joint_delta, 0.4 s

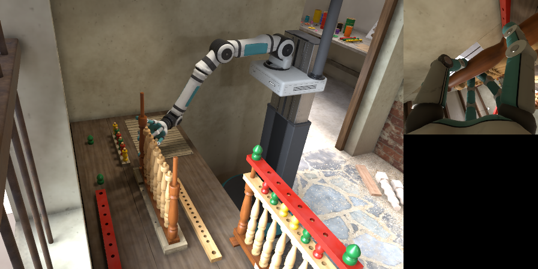R joints -3 83 66 -41 -66 -68, 849 195 201, 77 64 0, -64 76 4, 26, tips 0 -23 147, 88 -29 145, 10 18 145, -11 17 145, -100 -33 140. Torso joints 866. Base. Camera 1140 1407 1004, -36 -77 -52, -92 38 7

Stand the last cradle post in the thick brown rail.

R503498508499494497485t500536474i501500500m508473489r495472486l500500500 B500500500
